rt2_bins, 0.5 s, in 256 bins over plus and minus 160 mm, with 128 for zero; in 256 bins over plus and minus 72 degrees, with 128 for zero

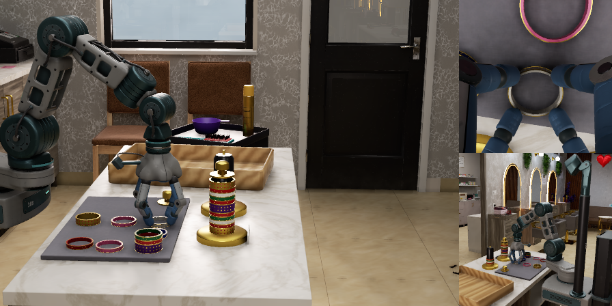R 549 -121 923, 0 0 -100, 46 89 0, 50, tips 0 -35 157, 35 0 157, 0 34 156, -35 0 157. Base. Camera 983 -1840 1494, -15 96 -23, 99 15 0

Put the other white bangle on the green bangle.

0 128 128 129 128 128 128 217 128 131 128 124 128 127 128 124 128 131 128 128 128 128 128
